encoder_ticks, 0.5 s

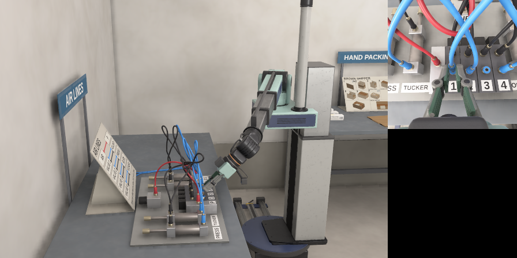R joints -69 81 180 180 -45 -68 81, 503 756 921, 71 1 -71, 1 -100 0, 12. Torso joints 717. Base. Camera 632 2211 1591, -5 -96 -28, -100 6 -1
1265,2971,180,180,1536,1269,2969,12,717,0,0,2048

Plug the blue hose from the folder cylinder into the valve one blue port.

1263,2957,181,181,1516,1277,2986,0,717,0,0,2048
